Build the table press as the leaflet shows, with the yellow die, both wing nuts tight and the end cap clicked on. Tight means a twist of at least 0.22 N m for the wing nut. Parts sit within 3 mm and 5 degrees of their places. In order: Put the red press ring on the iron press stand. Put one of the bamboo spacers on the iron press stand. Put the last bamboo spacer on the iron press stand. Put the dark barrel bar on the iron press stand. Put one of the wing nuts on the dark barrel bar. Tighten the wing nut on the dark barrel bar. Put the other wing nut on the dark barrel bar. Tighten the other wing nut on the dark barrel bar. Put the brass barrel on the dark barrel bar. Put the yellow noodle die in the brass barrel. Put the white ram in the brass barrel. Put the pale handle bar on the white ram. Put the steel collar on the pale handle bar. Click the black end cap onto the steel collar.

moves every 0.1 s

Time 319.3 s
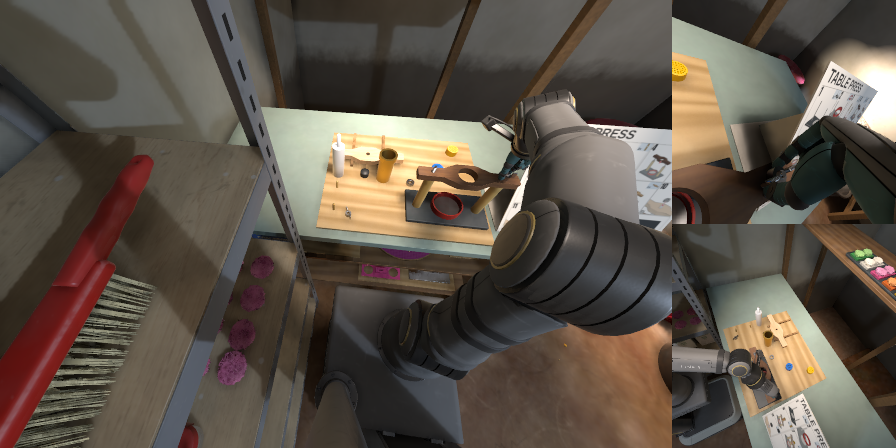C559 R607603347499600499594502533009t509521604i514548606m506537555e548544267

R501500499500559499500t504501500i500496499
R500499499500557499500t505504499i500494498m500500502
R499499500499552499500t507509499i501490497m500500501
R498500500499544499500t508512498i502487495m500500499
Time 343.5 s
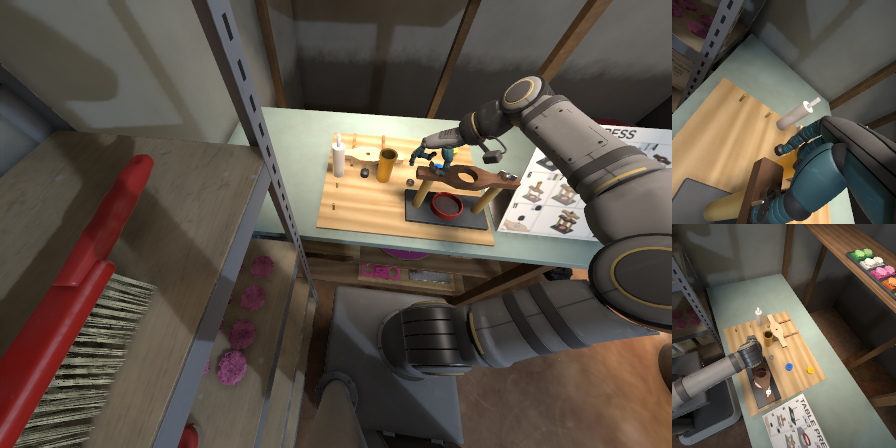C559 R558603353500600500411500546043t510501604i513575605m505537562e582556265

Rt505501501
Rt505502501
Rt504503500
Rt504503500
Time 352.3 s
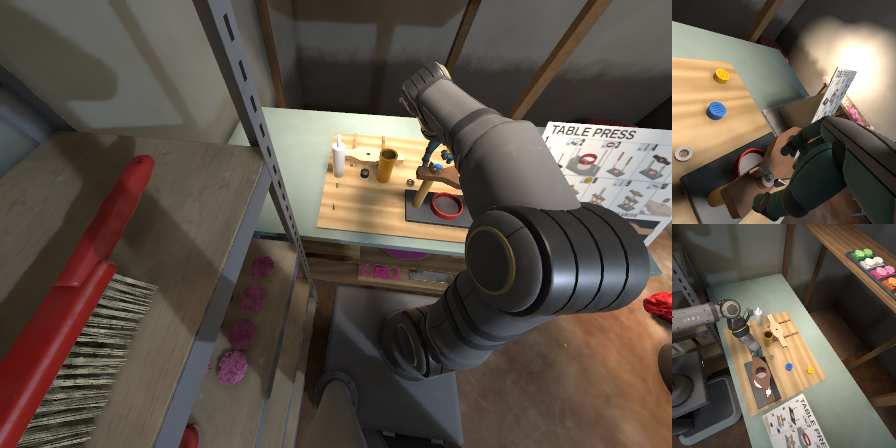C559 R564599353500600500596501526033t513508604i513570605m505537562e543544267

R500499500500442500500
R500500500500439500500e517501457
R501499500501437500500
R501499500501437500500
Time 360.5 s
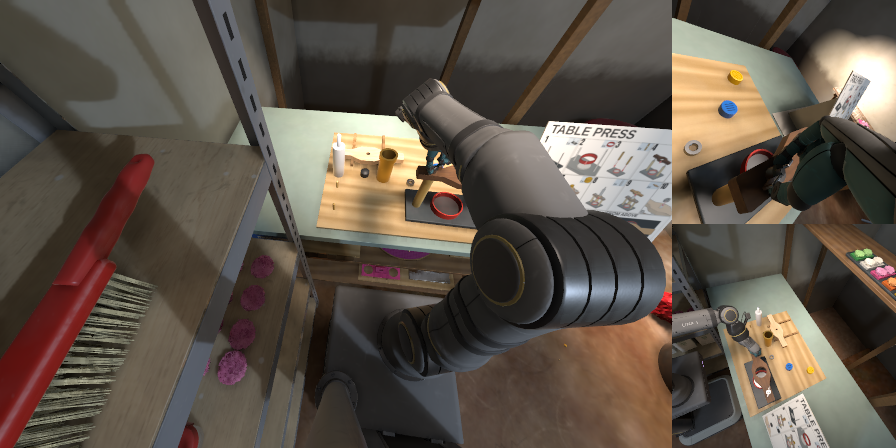C559 R563604353500600500596500529008t506525603i515552605m505538553e543543265

Rt503493501i499508501m500500502
Rt506486501i499516500m500500505
Rt508482501i498520500m500498506
Rt508484500i498518499m500499506
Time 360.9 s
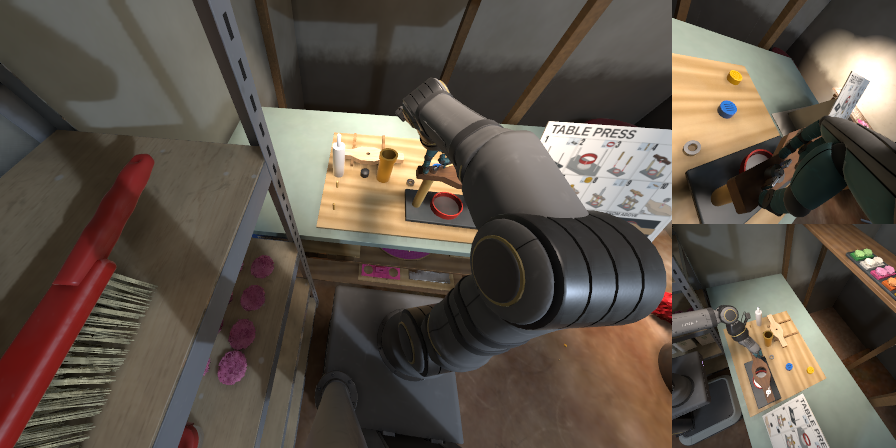C559 R564603353500600500596500529030t512510604i513569605m505536558e543543265

Rt506490500i499506500m500500505
Rt501500500i500498500
Rt498505501i500495501
hold
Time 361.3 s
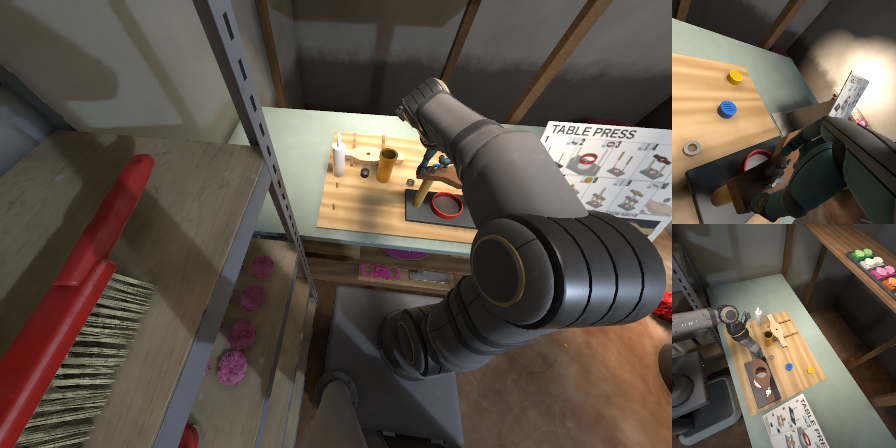C559 R564603353500600500596500529033t514508604i513570605m505537562e543543265

hold
Ri500499500
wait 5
R501500500500495500500
R501499500500489500500
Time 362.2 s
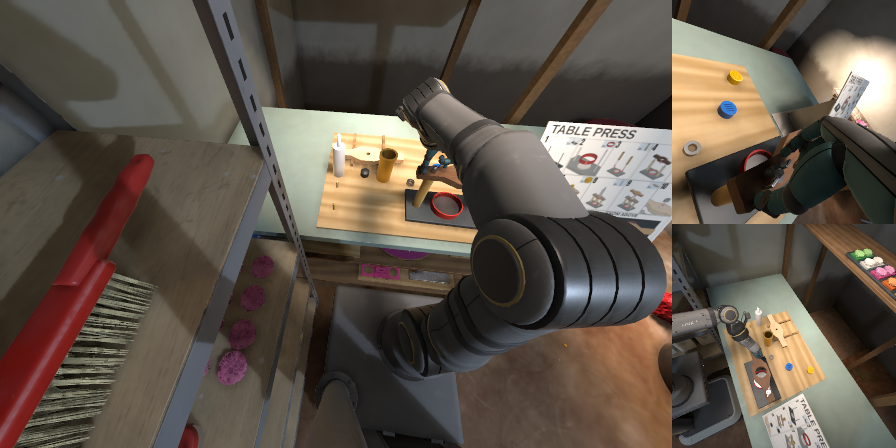C559 R564603353500600500595500530031t512510605i512569605m505537562e543543265

R501498500500484500500
R501496501500482500500
R500491501500486500500
R500485501500490500500
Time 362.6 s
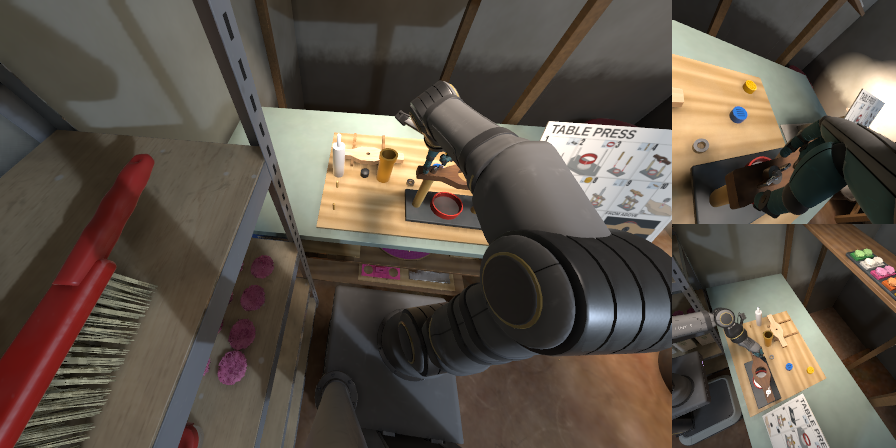C559 R564602353500600500588500547031t512510605i512569605m505537562e544543261

R500482500
R501483500
R501489500
hold
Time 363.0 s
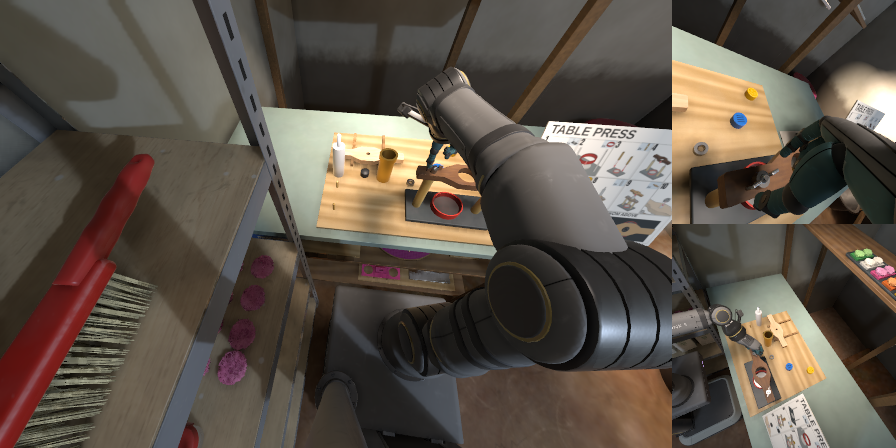C559 R564597353500600500586500551031t512510605i512569605m505537562e544543259

hold
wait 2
Rt500498500i500503500m500500502
Rt500488500i501515498m499504513
Rt499474495i503529492m498525531
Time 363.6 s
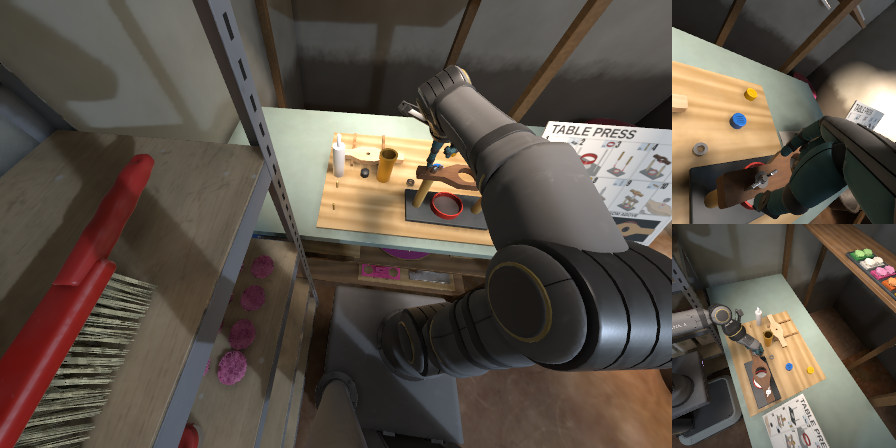C559 R564596353500600500586500551036t512507605i513573605m505537565e544543259

Rt500465487i504532488m498551532
Rt499471485i504527486m499562517
Ri503516490m500554499
Rt501493494
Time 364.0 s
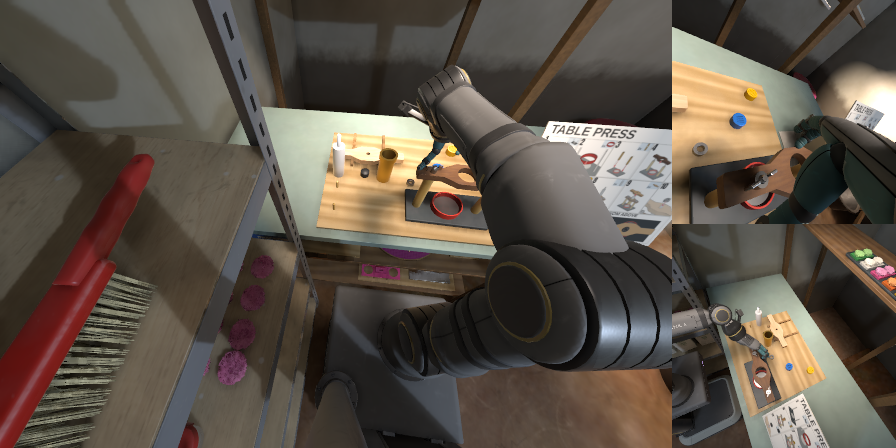C559 R564596353500600500586500551081t512472592i517607592m503598596e544543259

Rt501497497
Rm500502500
R498502503502500501500t500506505i500494505m500493506
R494505508505500503500t500511509i500489509m500488509
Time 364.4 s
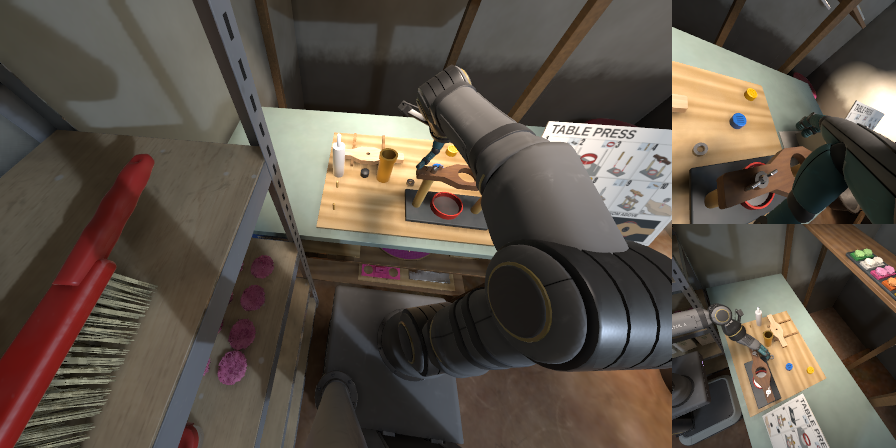C559 R564596353500600500586500551081t513470590i518609591m503609593e544543259

R487511515510500506500t500511508i500489509m500487509
R480518523515500509500t500508505i500488508m500487508
R473524531520500512500i500487508m500487506
R468528537524499515500t500503501i500486506m500487503
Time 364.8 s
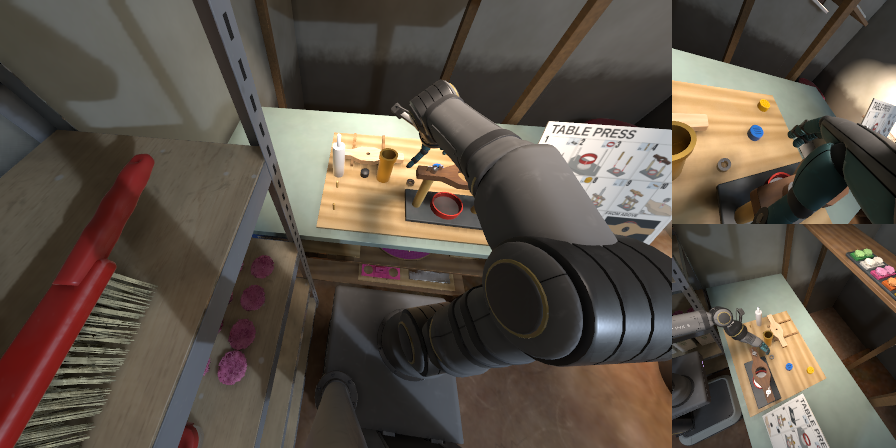C559 R557602360491598515586500551081t512481599i518594601m503593604e544543260

R467530538525499515500t500504502i500487504m500489501
R468529535524499515500t500506504m500496501
R473524529520500513500t500507504m500497501
R479518521515499510500t500506503
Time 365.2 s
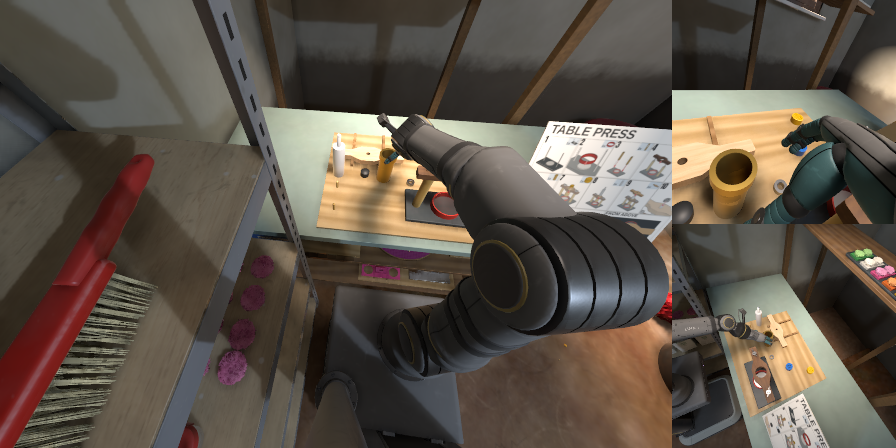C559 R546611373476588541586499551081t512487602i518582605m503584605e543543265

R487512513509499507500t500506502m500498500
hold
Rt500503501
Rt500504501m500501500
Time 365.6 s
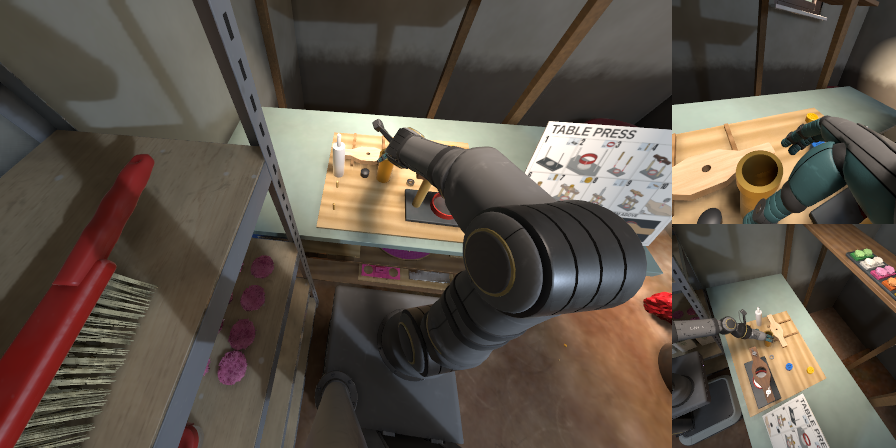C559 R543613376471583547585500552076t513493604i518582605m504582606e542544268

Rt500508502i500496501m500498500
Rt500503500i501500500m500500499
Rt500504501i500497501m500498500
Rt500512501i500492500m500496500
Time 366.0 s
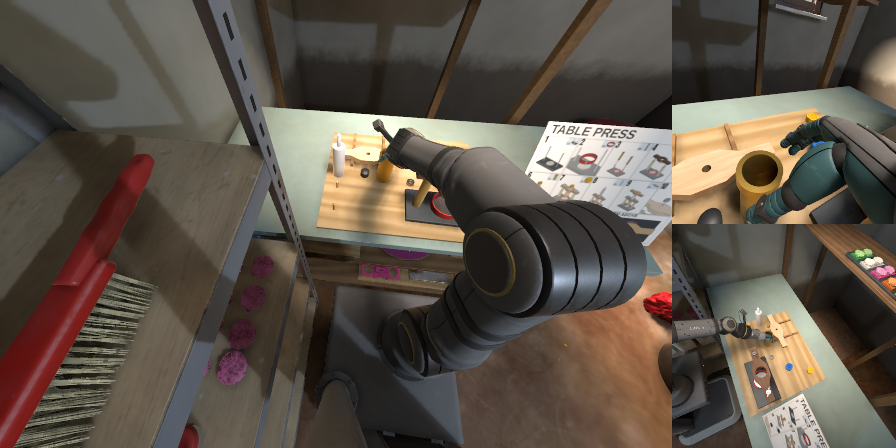C559 R543613376471583547585500552070t513498605i518580606m504581605e542544268

R502499501t500499499i500502499m500501500
Rt500502500i500499500m500499500
Rt500493498i500506499m500503500
hold
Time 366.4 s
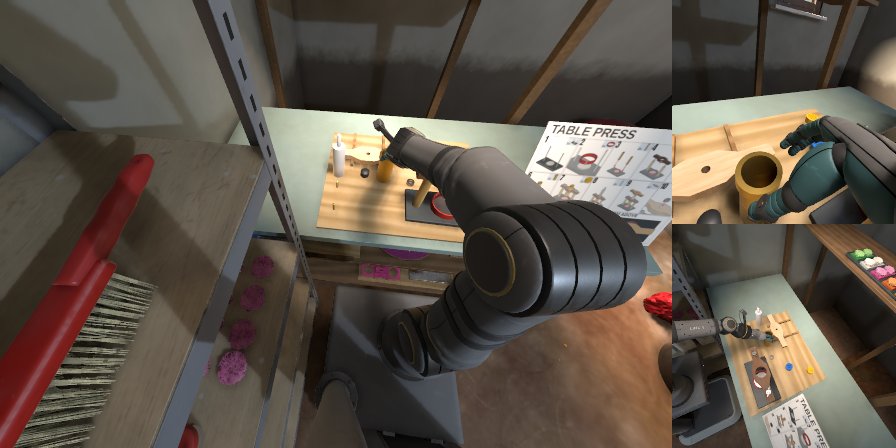C559 R543613377471583547585500552066t513501606i518578606m504580605e542544268

hold
R500504504500501500500
R499508507
R498513511
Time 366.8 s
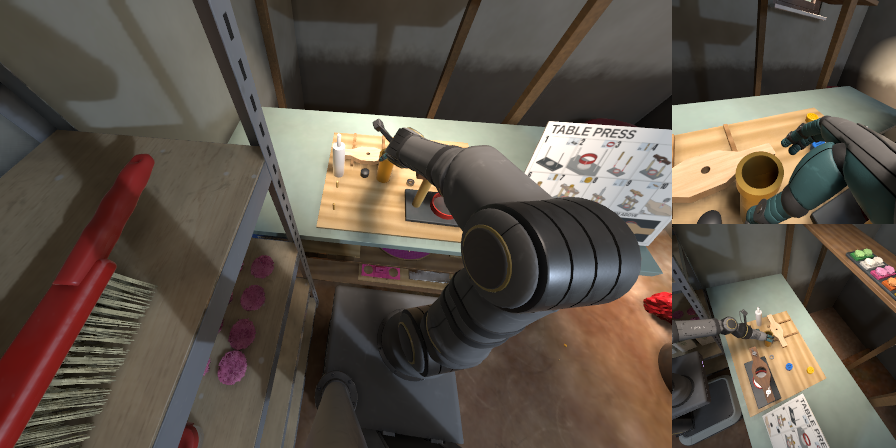C559 R543614378471583548586500552072t512497604i518581605m504582605e542544269

R498514513
R499513513
R499511511
R500507507
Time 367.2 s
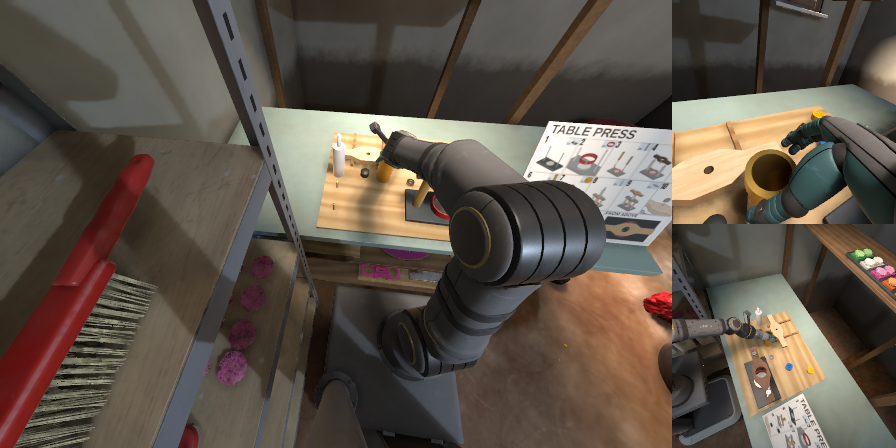C559 R542619382471583548586500551072t512497604i518581605m504582605e541545275

hold
hold
hold
Rt500504500i500496500m500497500
Rt500506500i500494500m500495500
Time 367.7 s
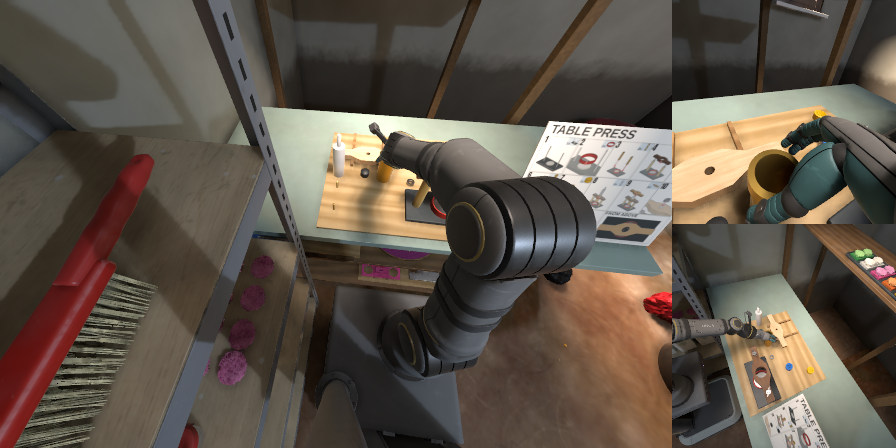C559 R542620382471583548586500551068t513499604i518579605m504580605e541545276

Ri500494500
Rt500505500i500494500m500495500
Rt500506500i500494500m500495500
Ri500494500m500495500
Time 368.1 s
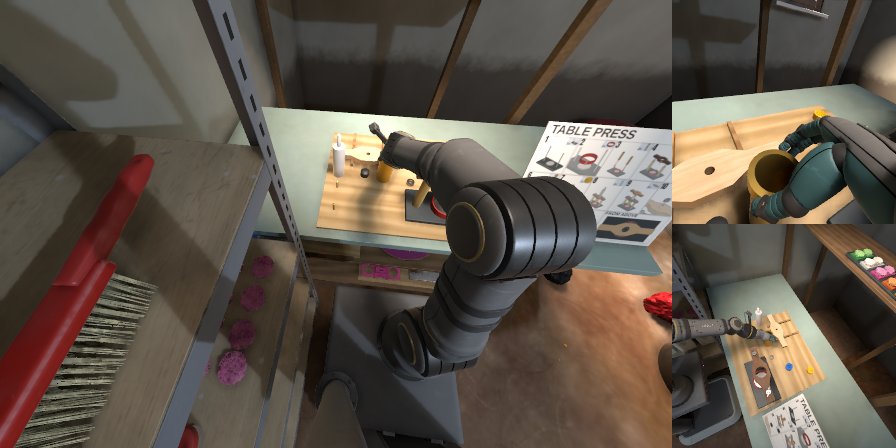C559 R542620382471583548586500551055t513505604i518572605m504574605e541545276

Rt500505500i500494500m500495500
R501500500t500499500i500494500m500495500
Rt500499500i500499500m500495500
Rt500501500m499500500
Rt500510500i500496500m500499500
Rt501517499i500491499m500497499
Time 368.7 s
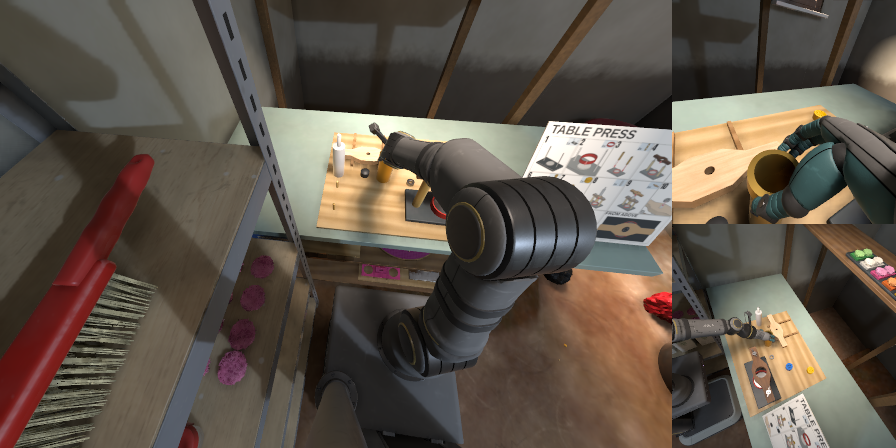C559 R542620382471583548586500551051t513506604i518569605m503570605e541545276

R501499500t501521498i500488499m500494499
R501492500t501519498
R502482499t501520498i499487499m500493499
R505468497i499487498
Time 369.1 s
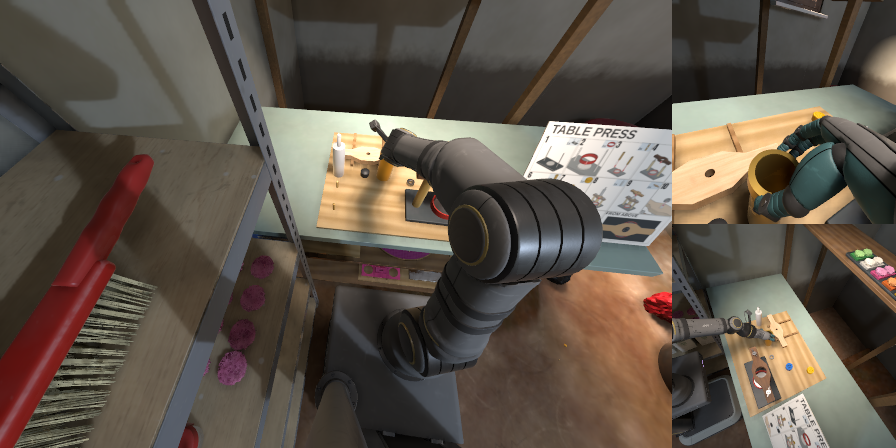C559 R542617382471583548586500551049t511507604i518568606m503569605e541545274

R510456493501501500500
R515442488
R519434485
R521429483
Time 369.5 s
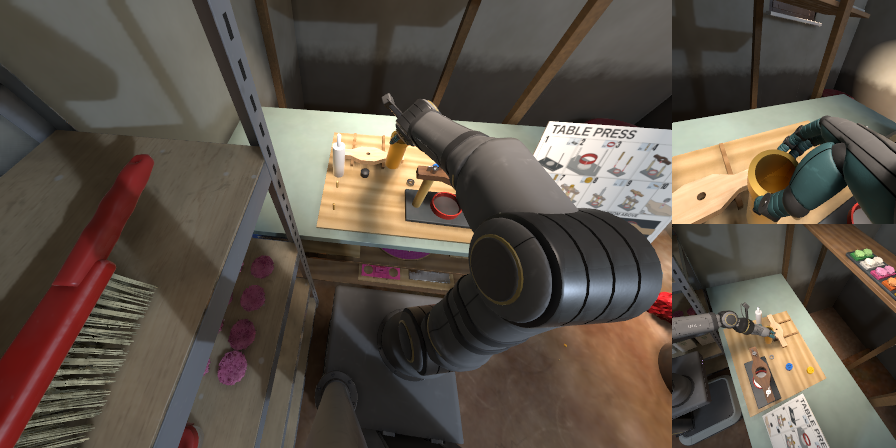C559 R547598378472583549586500550049t511507604i518568605m503569605e543543265

R523429482500501500500
R526433479
R532440475e508500475
R541456468499502500500e510501471
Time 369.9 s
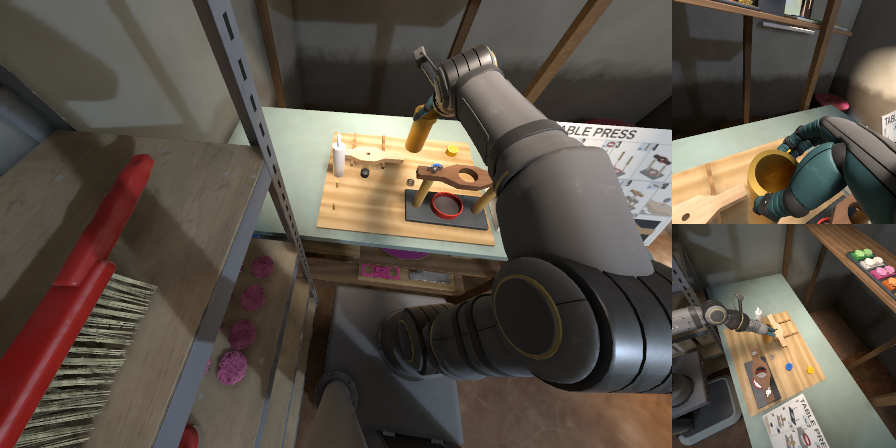C559 R556577371472583549587500549049t511507604i518568605m503569605e545543256

R550473462499503500500t504520498m501494499
R557489457
R558498456500503500500
R554503459
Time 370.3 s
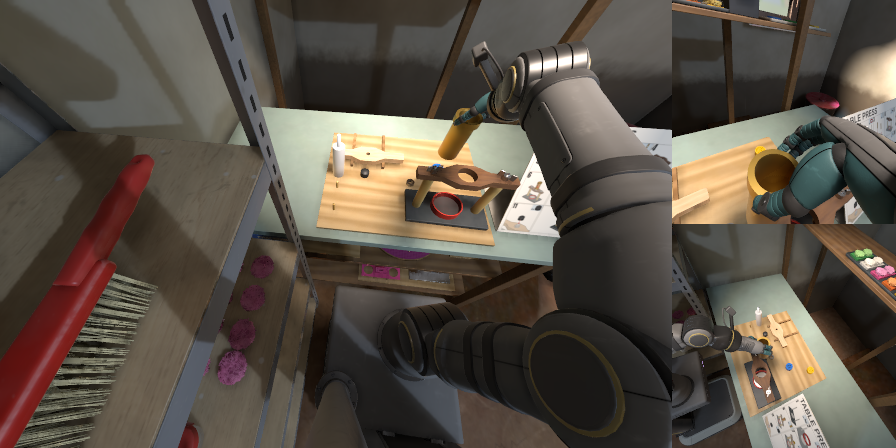C559 R575573357474583549588500547049t512507605i518568605m503569605e548544245

R547506465
R533509475
R520512485
R509509493
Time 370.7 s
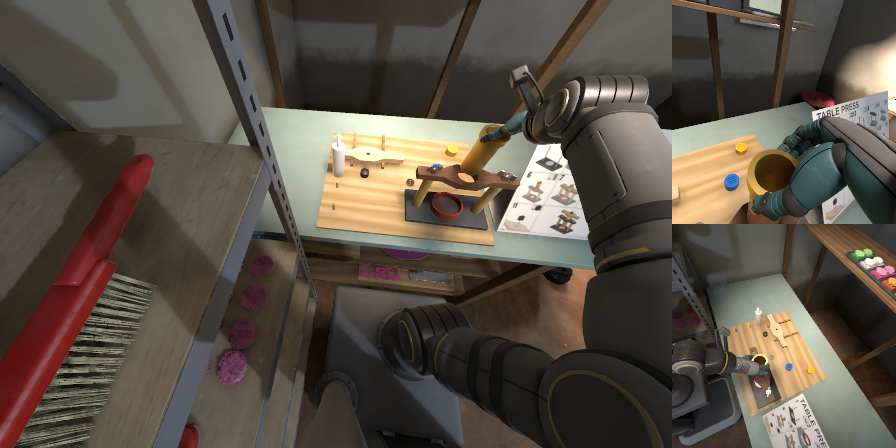C559 R585576349474583550589500546049t512507605i518568605m503569605e549546238

hold
hold
hold
hold
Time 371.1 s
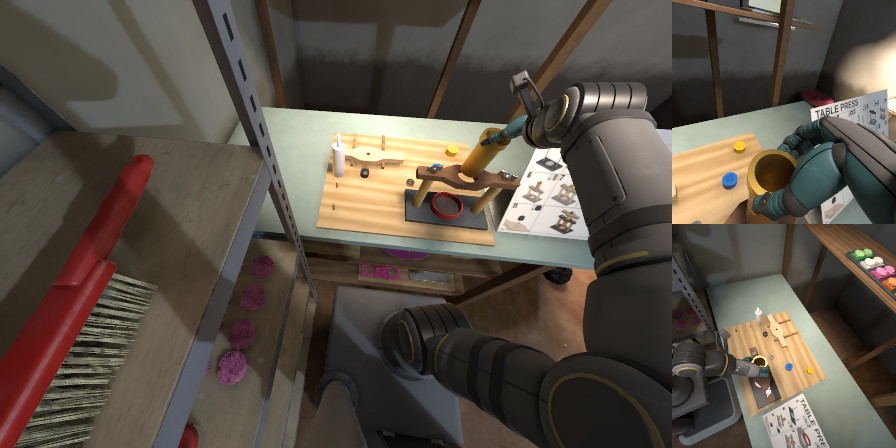C559 R586577348474583550589500546049t512507605i518568605m503569605e549546237

R500501502498501499500
R500504503496501498500
R500505503
R500506502497500499500
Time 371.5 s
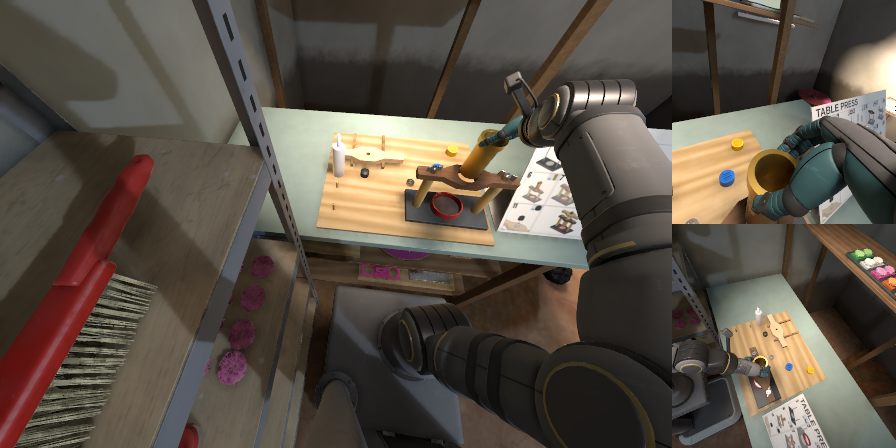C559 R586579349476585547589500545049t513507605i518568605m503569605e549546239

R501505500
R501505500
R501505500
R500505500
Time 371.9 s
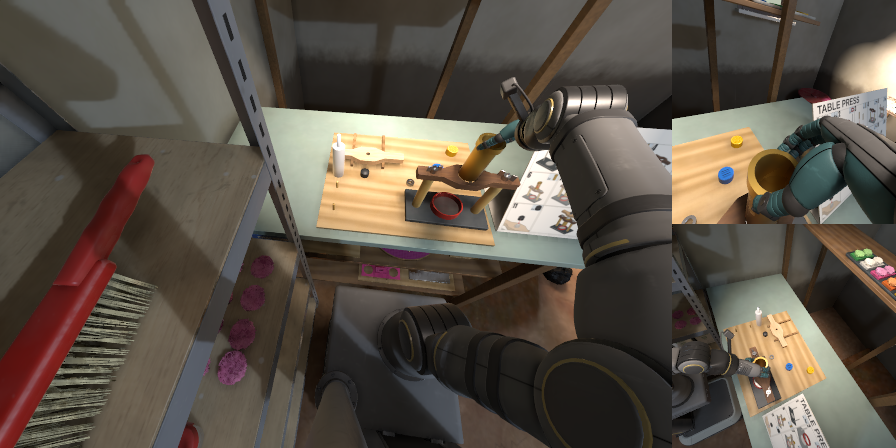C559 R586581349476585546589501545049t513507605i518568605m503569605e549545239

R500504500
R500503500
hold
hold
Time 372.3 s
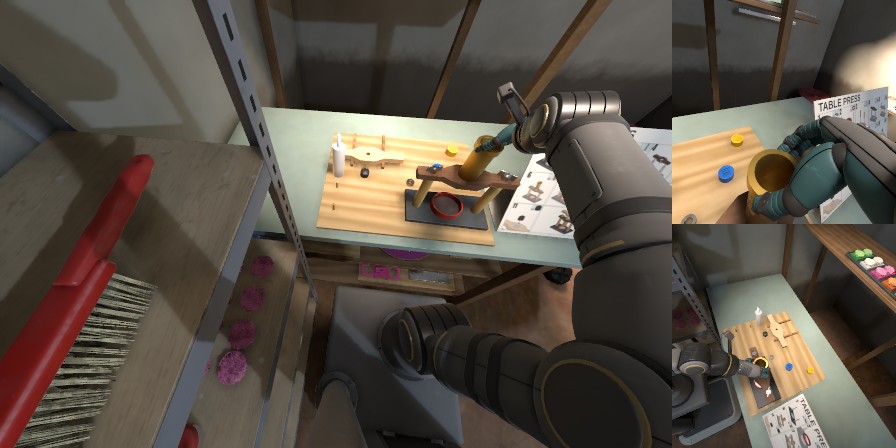C559 R585582349476585546589500545049t513507605i518568605m503569605e549546239

hold
R501499500
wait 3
R500499500
hold
R499499500
hold
hold
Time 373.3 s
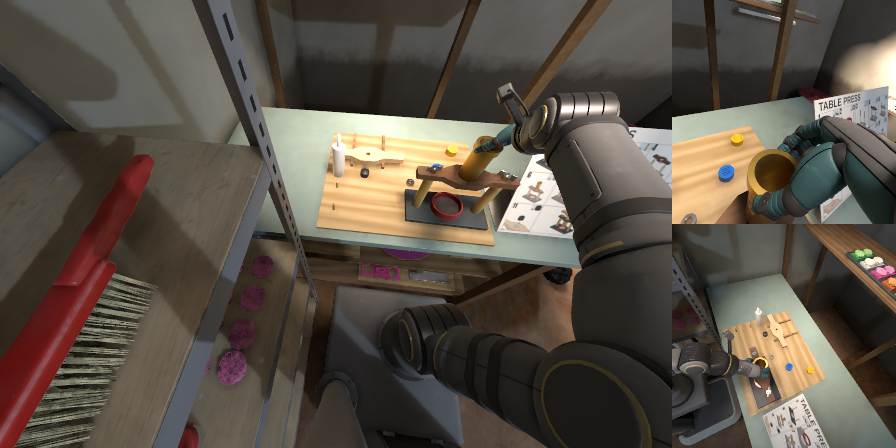C559 R585583349476585546589500545049t513507605i518568605m503569605e549546239

hold
R501505500
R501513500
R502526500
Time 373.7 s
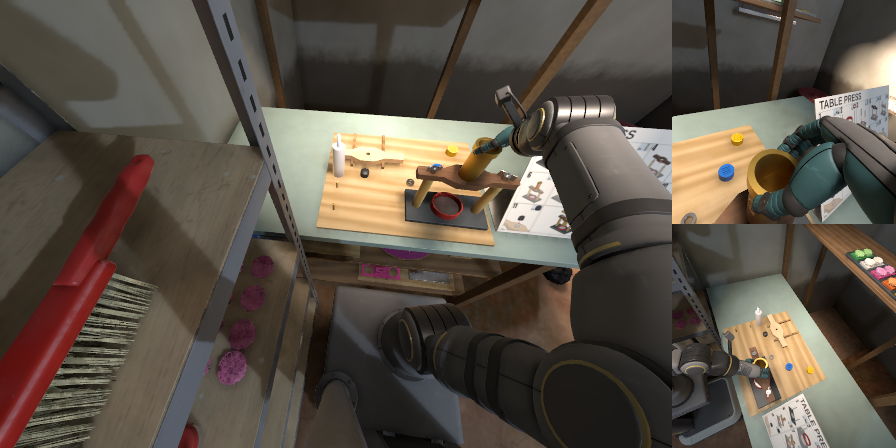C559 R585584349476585546589500545049t513507605i518568605m503569605e549546239

R501535500
R501539500t501520497
R501538500
R501530500
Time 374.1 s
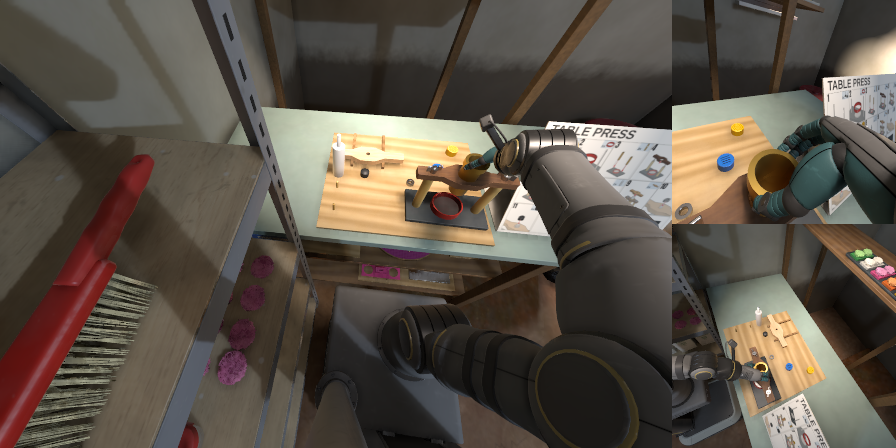C559 R586597349476585546589500545049t512507604i518568605m503569605e548545241

R501521500
R500511500
hold
hold
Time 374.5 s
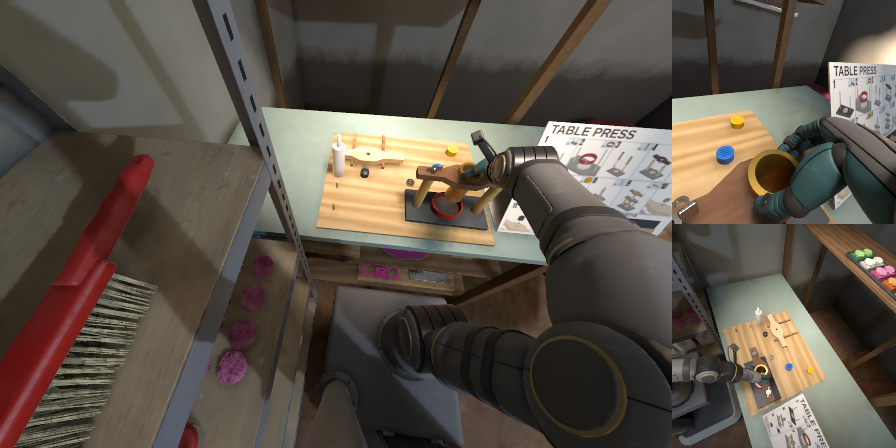C559 R586602349476585546589500545049t511507604i518568605m503569605e547545242

Rt503519498
hold
hold
R500500500t502510500i499493500m500497500
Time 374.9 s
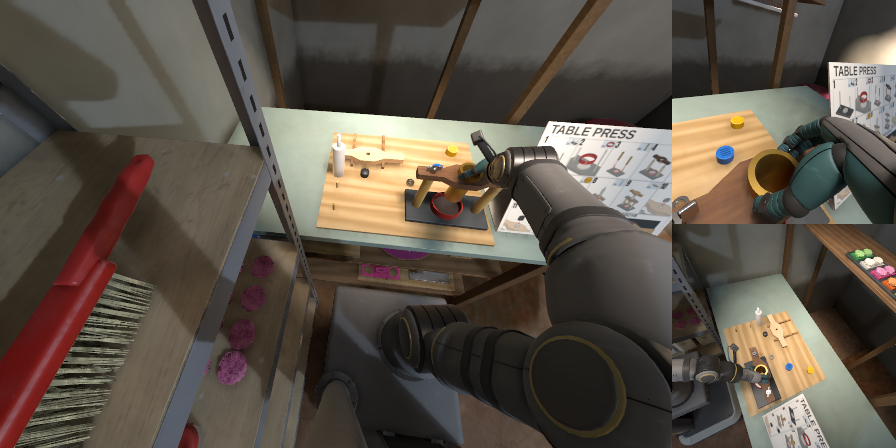C559 R586602349476585546589500545049t512507604i518568605m503569605e547545242

Rt499500500i500500501m500499500
Rt500499500i500501500m500501500
Rt500499500i500502500m500502500
Rt500499500i500502499m500503500
R501500501t500498500i500503500m500503500
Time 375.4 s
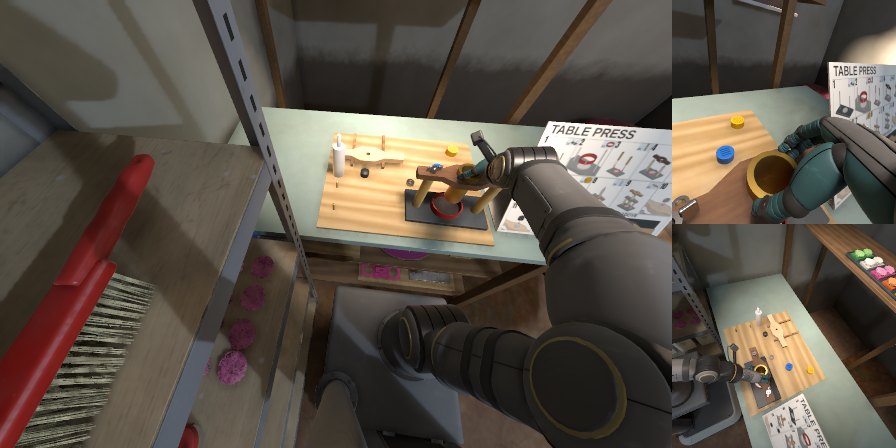C559 R585602349476585546589500545054t511505604i518571605m503572605e547545242

Rt501493500i500508500m500509500
Rt501493500i500509500m500509500
hold
Rt501498500m500505500
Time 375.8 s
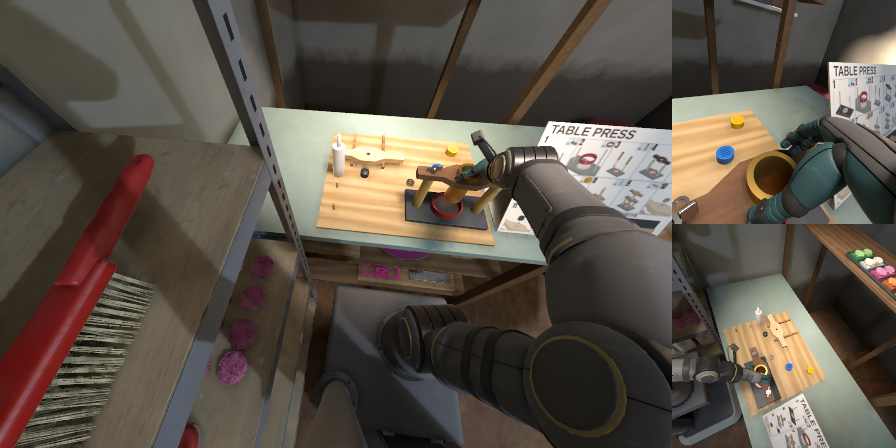C559 R586602349476585546589500545070t512498604i518580605m503581605e547545242

Rm500502500
hold
R500496500e504501496
R501489498
R497482502m500499500
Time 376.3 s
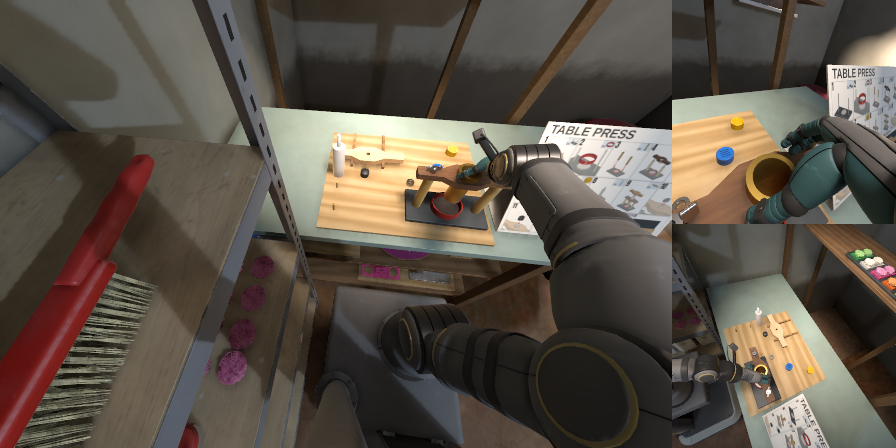C559 R586600348476585546589500545071t513498605i518580605m503582605e548545241

R491479509500501500500
R483479523500502500500
R477481539499503500500
R479485553499505499500
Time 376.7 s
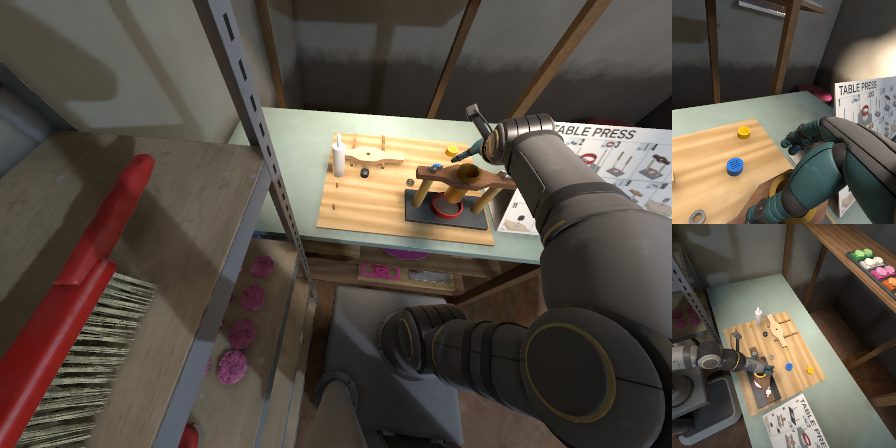C559 R580593357477586546590501543070t513498605i518580605m503581605e547544245

R490490563498506499500
R503495568499508499500
R514498569499508500500
R521501569499508500500
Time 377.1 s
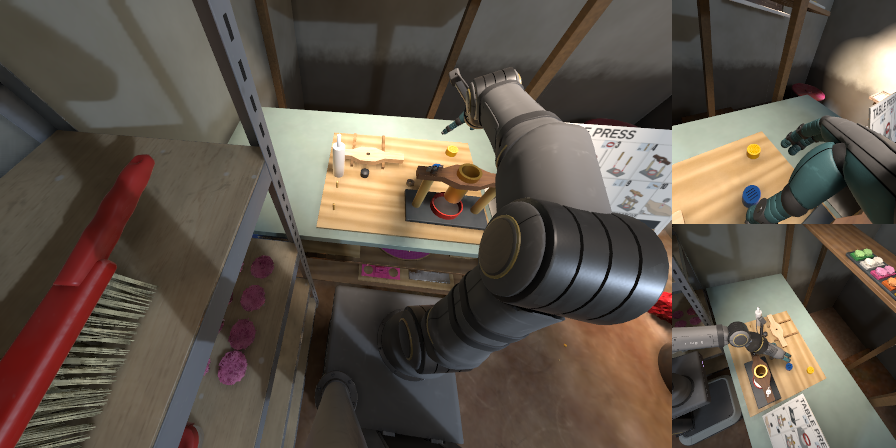C559 R581591379482587546594501535070t513498605i518580605m503581605e546544267

R525503569499508499500
R527512565499508499500
R529524559499508499500
R531538547499506499500
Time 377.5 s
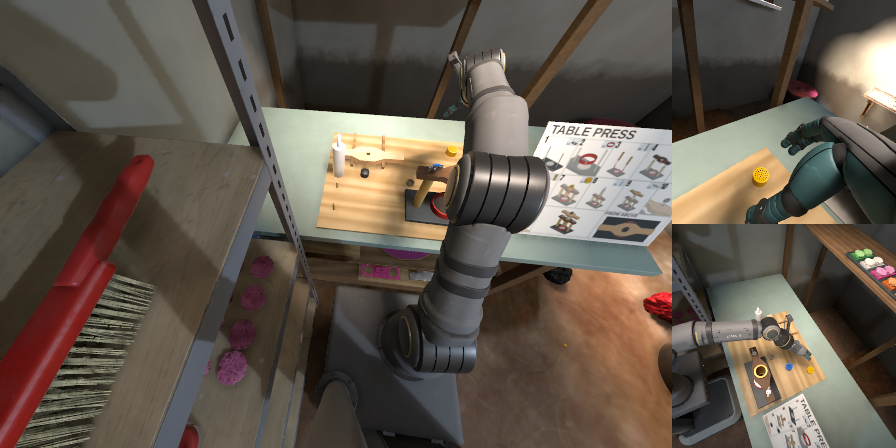C559 R590596400487588545596501526070t513498605i518580605m503581605e547553292

R532551534500504499500
R532559521501503499500
R531564513
R529564508
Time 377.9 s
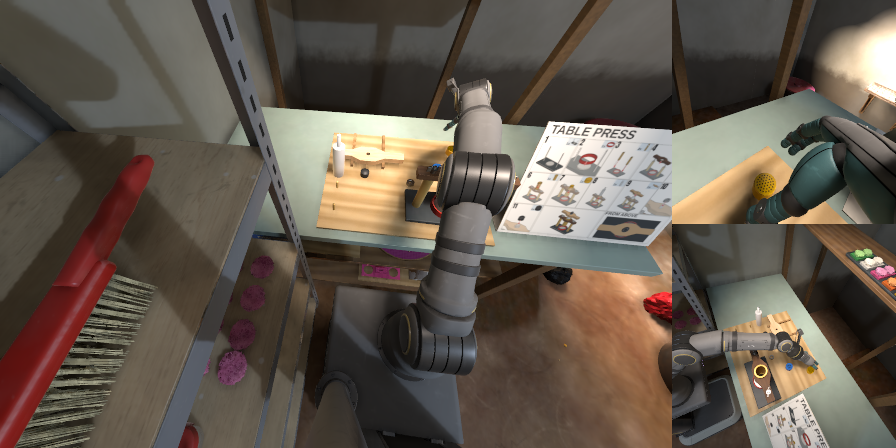C559 R600616408489588546597500523070t513498605i518580605m503581605e551564305

R526560506500501500500
R522550504
R516537503
R510523502
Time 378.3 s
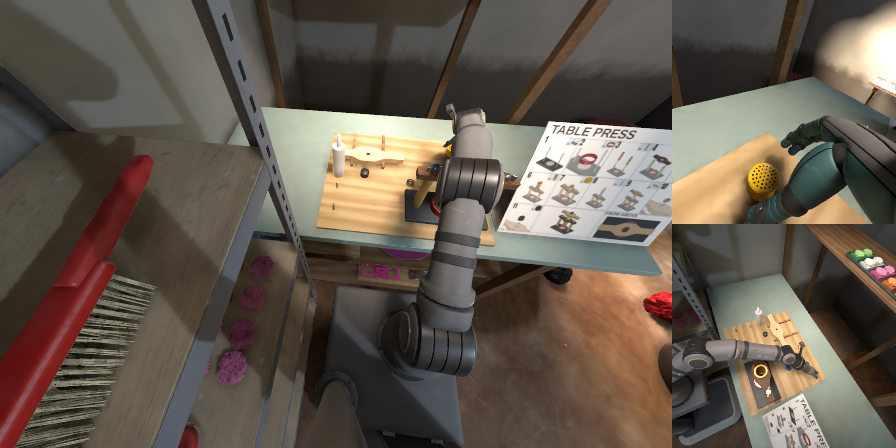C559 R607632409489588546597500522070t513498605i518580605m503581605e555571310

R505511501
hold
R501501500
hold
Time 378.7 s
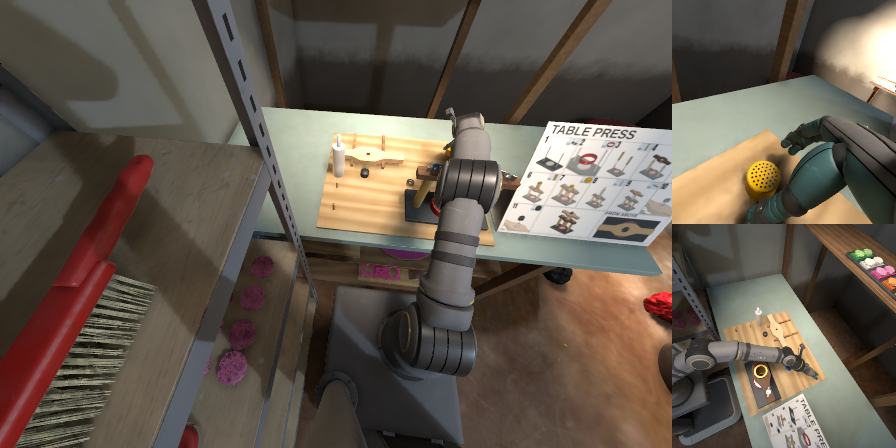C559 R608634409489588546597500522070t513498605i518580605m503581605e555573311

hold
R500506503t500503500i500497500m500497500
R501513506t500505500i500495500m500495500
R501517508m500495500
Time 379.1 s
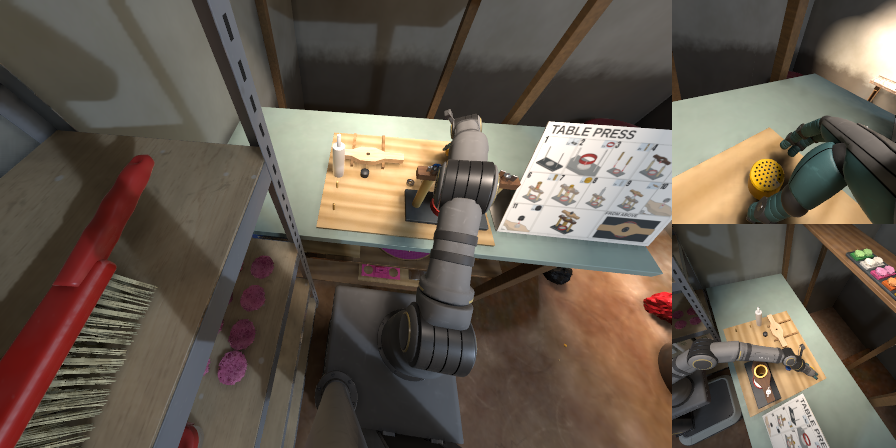C559 R608637411489588546597500522064t513501605i518577605m504577605e556575312

R502516508t500504500i500495500m500495500
R501511505t500501500i500499500m500499500
Rt500507500i500495500m500498500
Rt500501500i500499500
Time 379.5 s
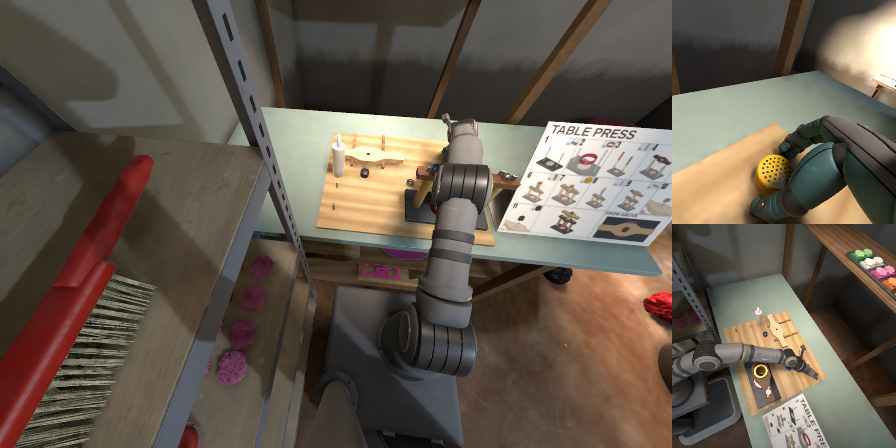C559 R608640412489588546597500522056t513505605i518573605m504574605e556578314

Rt500507500i500495500m500497500
Rt500499500i500501500m500499500
hold
Rt500503500i500496500m500495500
Ri500495500
Rm500495500
